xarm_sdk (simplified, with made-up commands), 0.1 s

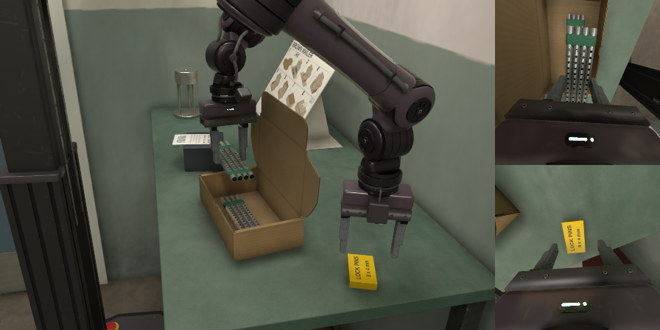R 499 -263 62, 0 0 -100, 96 -29 0, 77. L 278 -7 134, 2 -11 -99, -98 -20 0, 47. Base. Camera 203 -883 532, 12 90 -43, 99 -13 1
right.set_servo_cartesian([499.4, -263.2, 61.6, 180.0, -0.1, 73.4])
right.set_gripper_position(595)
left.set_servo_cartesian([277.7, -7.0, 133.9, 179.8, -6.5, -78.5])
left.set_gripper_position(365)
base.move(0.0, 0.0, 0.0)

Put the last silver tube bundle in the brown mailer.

right.set_servo_cartesian([499.5, -263.0, 61.6, 179.9, -0.1, 73.4])
left.set_servo_cartesian([293.6, -44.8, 106.6, 179.9, -7.0, -77.7])
left.set_gripper_position(289)
base.move(0.0, -0.1, 0.0)
